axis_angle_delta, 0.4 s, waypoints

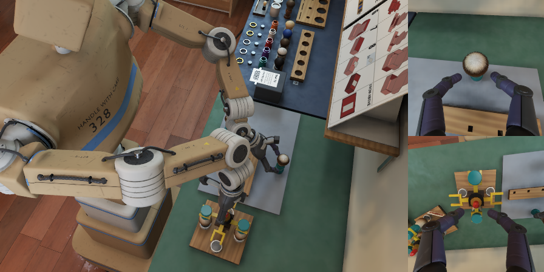R 474 -100 210, 1 -1 -100, 13 99 -1, 44, tips 0 -30 146, 0 30 146. L 583 185 70, 66 11 -75, 16 -99 0, 55, tips 0 36 146, 0 -35 146. Base. Camera 507 -470 1151, -16 52 -84, 95 33 2

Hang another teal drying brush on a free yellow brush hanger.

right position: 0.0 0.0 0.0; gripper: 4.4; thumb: 0.0 -0.1 0.0; index: 0.0 0.1 0.0
left position: 1.7 0.2 -1.9; rotation: -0.42 -0.68 -0.60 0.5; gripper: 5.5; index: 0.0 -0.1 0.0
base: 0.0 0.0 0.0
